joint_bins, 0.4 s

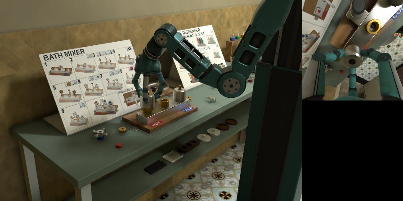R joints 59 14 116 -14 -92 -161, 265 -360 114, 2 0 -100, -12 99 0, 49, tips 0 -33 152, 27 16 152, -29 17 152. Torso joints 715. Base. Camera 1006 373 526, -67 -64 -38, -70 72 1

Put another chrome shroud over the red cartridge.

128 120 118 128 145 132 59 128 128 128 128 128 128 128 128 128 128 128 128 128
